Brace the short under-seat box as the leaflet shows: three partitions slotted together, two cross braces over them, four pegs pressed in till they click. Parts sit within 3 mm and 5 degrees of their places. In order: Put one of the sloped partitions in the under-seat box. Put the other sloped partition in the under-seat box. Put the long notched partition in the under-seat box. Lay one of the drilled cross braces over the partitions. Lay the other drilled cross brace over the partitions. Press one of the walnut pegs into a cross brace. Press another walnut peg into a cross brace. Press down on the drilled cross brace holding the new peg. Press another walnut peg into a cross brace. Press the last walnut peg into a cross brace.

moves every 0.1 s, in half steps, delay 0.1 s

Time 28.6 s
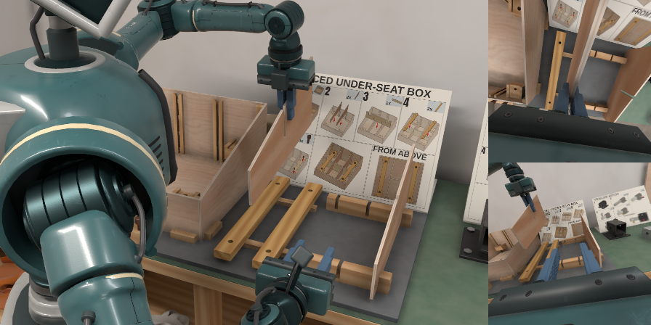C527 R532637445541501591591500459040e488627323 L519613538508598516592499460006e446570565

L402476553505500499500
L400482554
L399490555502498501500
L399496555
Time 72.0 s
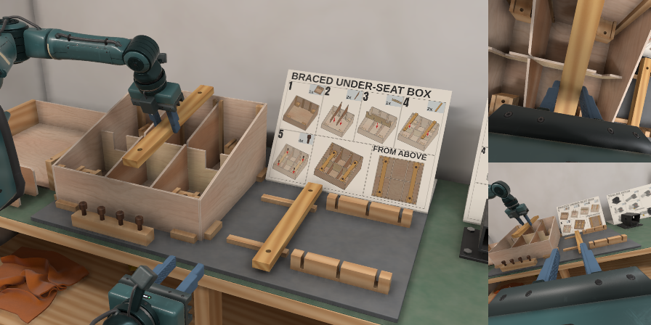C527 R479637433541500591591500459040e435628311 L451632563516592537592500461037e368579553

L401500555
L401500555
L401500555e408484458
L406508551
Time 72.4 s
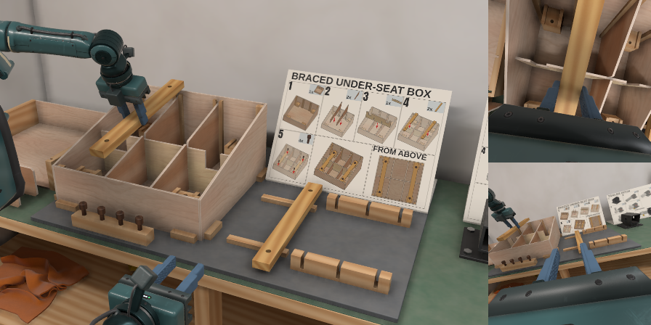C527 R479637433541500591591500459040e435628311 L432632573516592537592500461037e352574548

L417526548
L440542534
L469546516
L492538505
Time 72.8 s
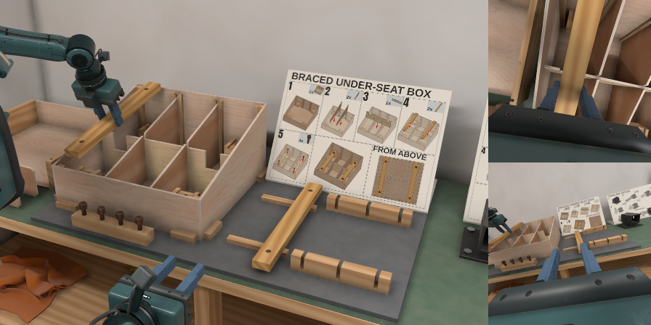C527 R479637433541500591591500459040e435628311 L417640581516592537592500461037e338572540

L500522500
L501508498
L500502500
L500500500
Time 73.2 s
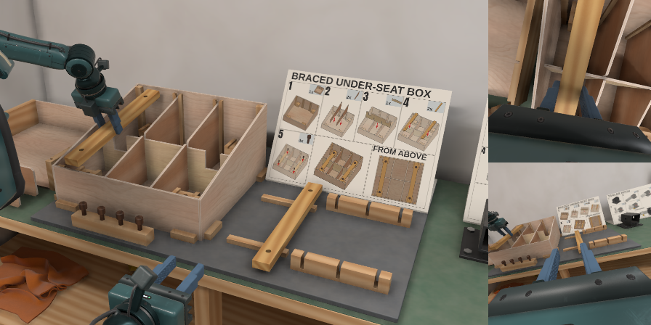C527 R479637433541500591591500459040e435628311 L417643581516592537592500461037e339572541

L500500500
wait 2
L503504511501500498500
L505508522
L505512519501498498500
